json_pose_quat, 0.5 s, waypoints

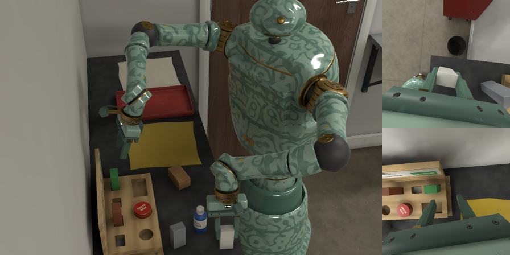R 605 -121 982, 29 -10 -95, -29 -96 1, 50. L 500 295 897, 15 25 -96, 85 -53 -1, 40. Base. Camera 1139 990 2047, -46 -63 -63, -81 59 0
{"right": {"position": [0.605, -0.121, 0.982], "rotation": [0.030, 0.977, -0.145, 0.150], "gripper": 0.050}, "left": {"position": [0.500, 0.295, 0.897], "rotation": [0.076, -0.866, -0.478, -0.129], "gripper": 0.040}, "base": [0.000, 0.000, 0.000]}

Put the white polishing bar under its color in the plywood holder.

{"left": {"position": [0.507, 0.288, 0.953], "rotation": [0.074, -0.868, -0.473, -0.131], "gripper": 0.034}, "base": [0.000, 0.000, 0.001]}
